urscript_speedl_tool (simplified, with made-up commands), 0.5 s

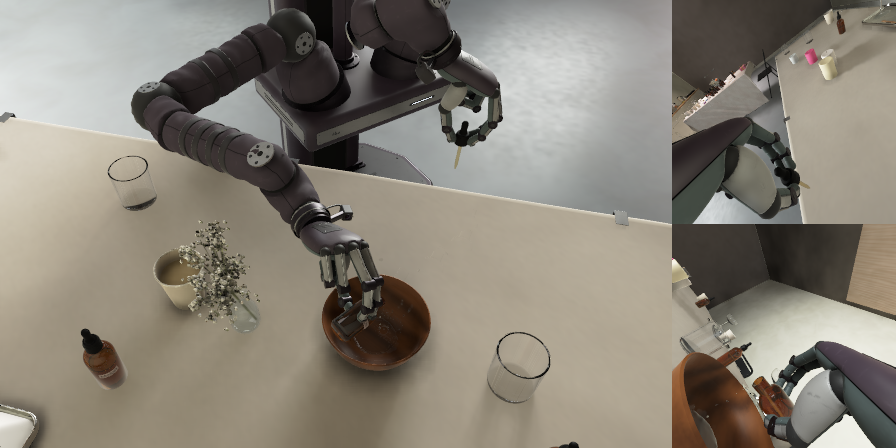R 31 687 459, 22 57 -79, 49 -76 -42, 28, tips 16 18 140, 23 61 141, 5 60 141, -9 37 57, -23 36 52. L 212 588 750, 0 100 0, -100 0 2, 16, tips 15 -26 140, 23 -57 140, 6 -58 140, -9 -36 58, -23 -35 52. Camera 791, 0 73 68, 100 1 0

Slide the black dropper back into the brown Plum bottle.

right: speedl(in_tool([0.000, 0.000, 0.000, 0.00, 0.00, 0.00]), a=5)
right: rq_move(226)
right: set_thumb([0.000, 0.000, 0.000])
right: set_index([0.000, 0.000, 0.000])
right: set_middle([0.000, 0.000, 0.000])
right: set_ring([0.000, 0.000, 0.000])
right: set_little([0.000, 0.000, 0.000])
left: speedl(in_tool([0.000, 0.000, 0.000, 0.00, 0.00, 0.00]), a=5)
left: rq_move(252)
left: set_thumb([0.000, 0.000, 0.000])
left: set_index([0.000, 0.000, 0.000])
left: set_middle([0.000, 0.000, 0.000])
left: set_ring([0.000, 0.000, 0.000])
left: set_little([0.000, 0.000, 0.000])
